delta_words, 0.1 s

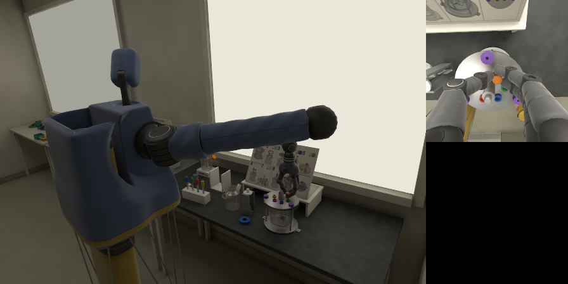R 358 760 1313, 0 100 0, 70 0 -71, 5, tips 0 -17 176, 15 3 175, -15 18 178. Base. Camera 954, -2 33 95, 100 6 0

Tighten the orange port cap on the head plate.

R right 1 near 4 cw 24 close 5t500508497i500499500m500493498 B500500500
